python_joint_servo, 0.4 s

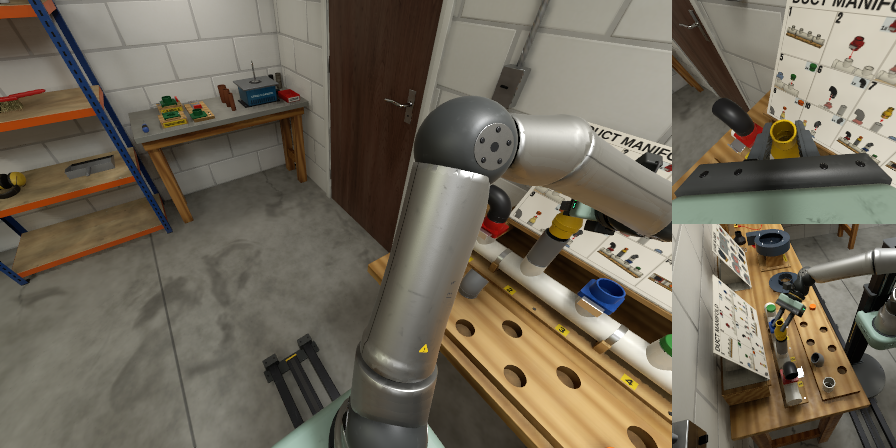R joints 42 28 -69 106 91 60 79, 110 -599 261, 51 -64 -57, -78 -62 0, 31. Torso joints 455. Base. Camera 3 106 646, 62 -39 -68, -54 -84 0
arm.servo_j([0.734, 0.494, -1.204, 1.859, 1.591, 1.052, 1.385])
arm.gripper.move(0.031)
torso.move(0.455)
base.move(0.000, 0.000, 0.000)

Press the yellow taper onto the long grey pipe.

arm.servo_j([0.741, 0.500, -1.195, 1.868, 1.605, 1.051, 1.368])
arm.gripper.move(0.022)
